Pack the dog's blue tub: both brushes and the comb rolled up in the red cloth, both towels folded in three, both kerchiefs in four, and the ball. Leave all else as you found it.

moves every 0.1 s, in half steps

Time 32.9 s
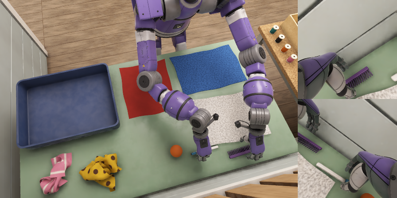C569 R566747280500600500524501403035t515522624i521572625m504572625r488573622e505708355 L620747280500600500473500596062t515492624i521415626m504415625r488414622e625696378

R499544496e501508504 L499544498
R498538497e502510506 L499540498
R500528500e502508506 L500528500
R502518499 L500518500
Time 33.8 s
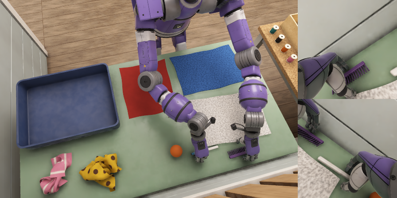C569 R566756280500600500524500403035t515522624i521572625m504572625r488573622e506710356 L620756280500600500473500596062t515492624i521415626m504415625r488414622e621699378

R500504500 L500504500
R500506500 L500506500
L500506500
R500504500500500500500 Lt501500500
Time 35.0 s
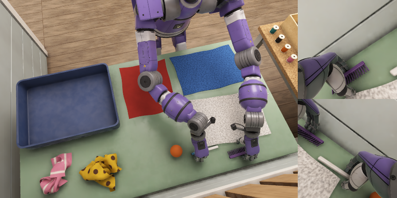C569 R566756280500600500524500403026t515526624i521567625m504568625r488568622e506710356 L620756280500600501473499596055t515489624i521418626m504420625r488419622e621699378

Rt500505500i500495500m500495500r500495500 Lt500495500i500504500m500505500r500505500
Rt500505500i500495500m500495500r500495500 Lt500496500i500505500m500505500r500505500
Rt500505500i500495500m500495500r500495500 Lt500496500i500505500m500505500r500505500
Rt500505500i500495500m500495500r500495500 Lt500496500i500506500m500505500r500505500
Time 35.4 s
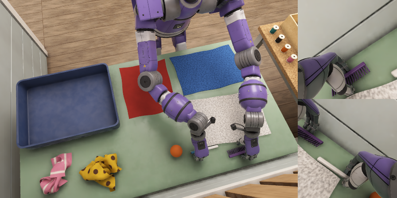C569 R566756280500600500524500403014t515532625i521561626m504561625r488561622e506710356 L620756280500600500473500596044t515483624i521424626m504426625r488425622e621699378

Rt500505500i500494500m500495500r500494500 Lt500496500i500506500m500505500r500505500
Rt500501500i500496500m500495500r500494500 Lt500496500i500506500m500505500r500505500
Rt500504499i500497499m500499500r500495500 Lt500496500i500507500m500505500r500505500
Rt501512497i500495498m500499499r500498499 Lt500501500i500507500m500501500r500505500
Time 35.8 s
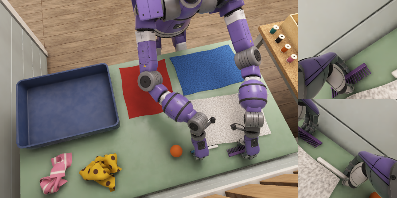C569 R566756280500600500524500403010t515532625i521557626m504557626r487555622e506710356 L620756280500600500473500596034t515480624i521431626m504431626r488431622e621699378

Rt502519494i500492497m500498498r500497499 Lt500499500i500502500m500501500r500506500
Rt502520493i499490496m500496498 Lt500491499i500504499m500502499r500505500
Rt501520493i499488496m500495498 Lr500501500
Lt501489498i500504499m500503499r500502499
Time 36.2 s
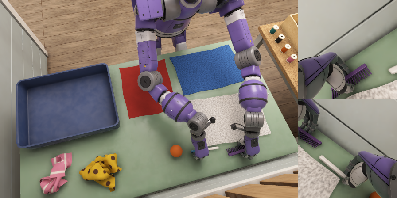C569 R566756280500600500524500403008t516535625i521558626m504557625r487555622e506710356 L620756280500600500474500596029t515478624i521434626m504433625r488435622e621699378

Rr501496499 Li500505499m500503500
Lt501492498i500506498m500504499
Lt501490498i500507498
Lt501489498
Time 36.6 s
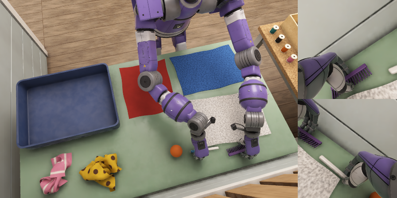C569 R566756280500600500524500403008t516535625i521558626m504557625r487554622e506710356 L620756280500600500474500596027t515477624i521435625m504435625r488436622e621699378

R500500500 L500502500t501487497i500507498
R500494500 L500496500t501486497m500503499
R500486500 L501490502t501485497i499508498m500504499
R500482500 L501484502t501484496i499509498
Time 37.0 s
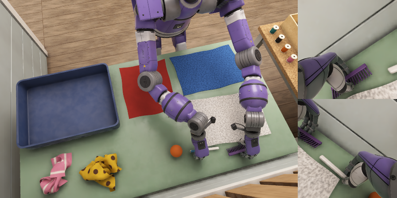C569 R566755280500600500524500403008t516535625i521558626m504557625r487554622e506710356 L620755280500600500474500596026t515476624i521435625m504435625r488436622e622699378

R500484500t499519493i499487495 L498482501t501482496i499510498m500505499r500502499
R500480500 L498480501e514490503
R498478501 L498478504
R497474507 L497474507t502481495r500501500
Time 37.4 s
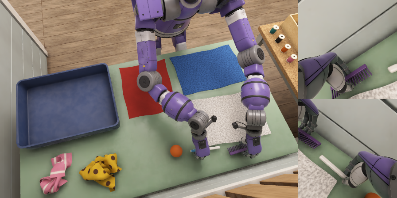C569 R566751280500600500524500403008t516535625i521558626m504557625r487554622e505709355 L620751281500600500473500596026t514477625i521436626m504436625r487436621e625698379

R494472509 L494472506
R494484506 L496482505
R498496501
hold
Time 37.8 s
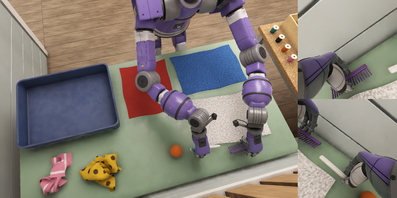C569 R565747281500600500524500403008t516535625i521558626m504557625r487554622e503709355 L619747282500600500473500596026t515477625i521436626m504435625r487436621e627697379

L500500500
R498496501 L498496501
R488482508 L491482508
R474470515 L486468515
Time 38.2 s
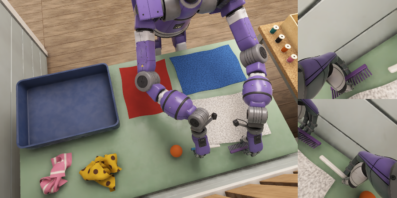C569 R564745282500600500524500403008t516535625i521558626m504557625r487554622e502709355 L619745282500600500473500596026t515477625i521436626m504435625r487436621e628697380

R464466517 L482466520
R457468519 L479468522
R446468524 L475468527
R434468528 L472468531
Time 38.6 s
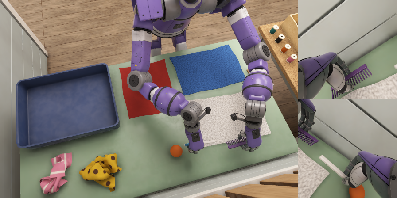C569 R555738286500600500524500403008t516535625i521558626m504557625r487554622e492709356 L614738287500600500473500596026t515477625i521436626m504435625r487436621e632698382

R425470529 L470470535
R423474528t498519493r500496498e425494517 L470474535
R424480527e424490520 L472480533
R421482527 L472482533
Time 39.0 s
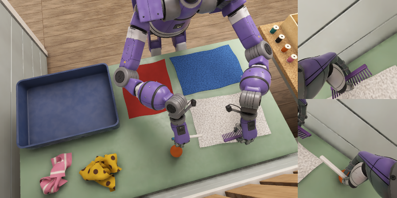C569 R538732293500600499524499403008t515534625i521558626m504557625r487554622e475709360 L608732295500600500473500596026t515477625i521436626m504435625r487436621e635698385

R421484527 L474484532
R425486524 L475486531
R452492515 L485492520
hold
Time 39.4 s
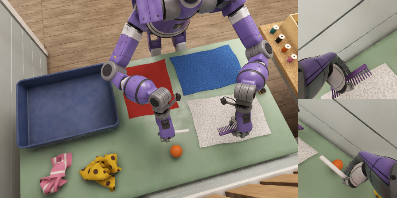C569 R524729298500600500524500403008t515534625i521558626m504556625r487554622e463707366 L603729301500600500473500596026t515477625i521436626m504435625r487436621e637700386

R500500500
hold
R500500500m501497499 B499500500
B492499499
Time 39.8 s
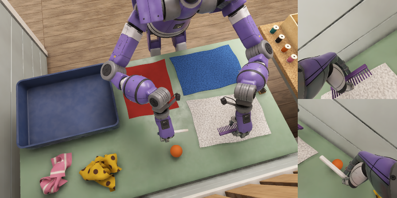C569 R524729298500600500524500403008t515534625i521558626m504557625r487554622e463707366 L603729301500600500473500596026t515477625i521436626m504435625r487436621e637699386

B479496499
B464493498
B452491497
B445489497
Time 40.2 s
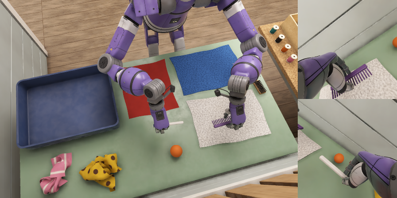C569 R517729310500600500524500403008t515534625i521558626m504557625r487554622e457707379 L596730313500600500474500597026t515477625i521436626m504435625r487436621e631699398

B443489497
B447490497
B456492497
B467494498
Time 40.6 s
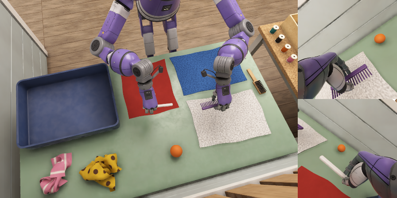C569 R506729333500600500523500403008t515534625i521558626m504557625r487554622e446707402 L585729335500600500475500597026t515477625i521436626m504435625r487436621e620699419

B482497499
hold
hold
Rt497519493r501496498 Lt502480495i500510497m500505498r500500501
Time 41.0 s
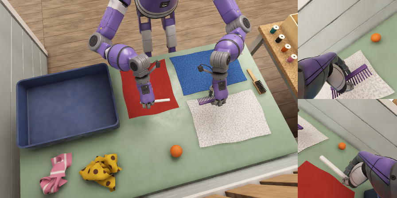C569 R504729337500600500523500403008t515534625i521558626m504557625r487554622e444707406 L583729339500600500475500597026t515477625i521436626m504435625r487436621e619699423

hold
hold
Lt502481495r500503499
hold
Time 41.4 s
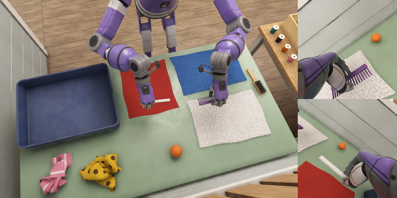C569 R504729337500600500523500403008t515534625i521558626m504557625r487554622e444707406 L583729339500600500475500597026t514477625i521436626m504436625r487435622e619699423

hold
hold
R461492495 L463500513
R420484492500502500500 L426502526500502500500
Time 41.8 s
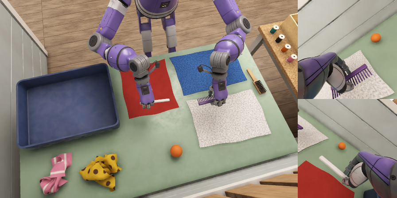C569 R501729336500600500523500403008t515534625i521558626m504557625r487554622e442706407 L581729340500600500475500597026t515477625i521436626m504436625r487436622e618700423

R402480491 L408504531
R405482495500502500500 L407506534
R408482497500504500500 L410508534
R412484499500504500500 L410510534500502500500e456510484
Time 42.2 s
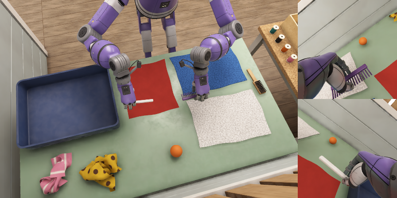C569 R481725335500600500521500402008t515534625i521558626m504557625r487554622e430700414 L561731347500600500476500597026t515477625i521436626m504436625r487436622e609704420

R422486502 L410512534e454510485
R426488504500504500500 L411512536e449512486
R433492509 L414514537
R441496513500504500500 L414514537
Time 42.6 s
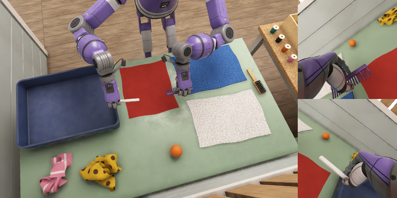C569 R464722336500600500519500402008t515534625i521558626m504557625r487554622e422694422 L541733355500600500477500597026t515477625i521436626m504436625r487436622e598707417

R452498518500504500500 L419516538
R460500522500504500500 L424518537
R462500526 L426520538r500501500e449508496
R462500530500504500500 L426524538e459490489
